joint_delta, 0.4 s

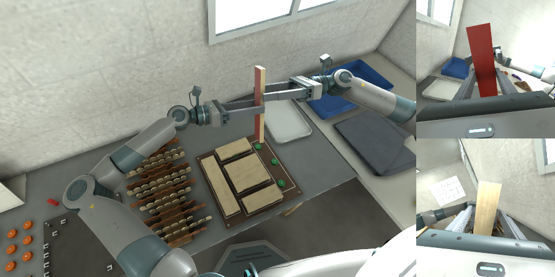R joints 75 45 -70 103 -24 36 -41, 605 -7 354, 0 100 -1, 86 0 -51, 80. L joints 71 48 -71 111 148 -29 144, 583 11 319, 7 -100 -5, -86 -8 50, 58. Torso joints 722. Base. Camera 134 222 880, 53 -5 -85, -14 -99 -3

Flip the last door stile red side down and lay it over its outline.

R507497494501493496505464 L499500501500501500500486 B500500500
